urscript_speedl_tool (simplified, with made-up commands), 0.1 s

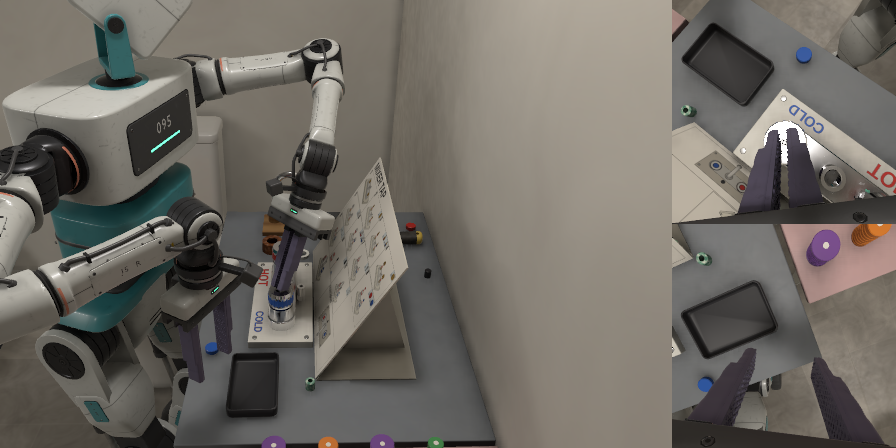R -182 691 680, 0 100 0, -46 0 -89, 61. L -88 719 920, -27 92 -29, -74 0 68, 8. Base. Camera 840, 2 53 85, 100 -3 0

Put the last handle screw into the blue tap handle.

right: speedl(in_tool([0.000, 0.000, 0.000, 0.00, 0.00, 0.00]), a=5)
right: rq_move(134)
left: speedl(in_tool([0.000, 0.000, 0.000, 0.00, 0.00, 0.00]), a=5)
left: rq_move(218)
set_base([0.000, 0.000, 0.00])
